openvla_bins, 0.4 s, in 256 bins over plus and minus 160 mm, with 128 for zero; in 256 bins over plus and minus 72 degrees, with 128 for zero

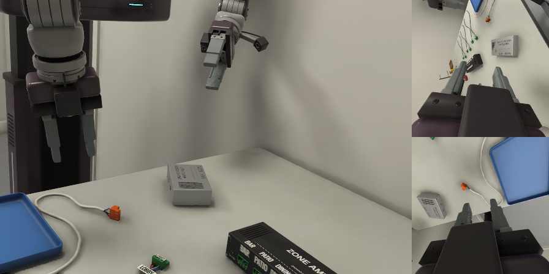R -206 18 658, -3 87 50, -92 16 -34, 40. L 13 -136 909, -24 77 -59, 7 62 78, 56. Camera 1196, 11 -94 -33

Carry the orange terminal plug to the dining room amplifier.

165 172 159 126 74 116 109 124 151 119 140 91 167 114
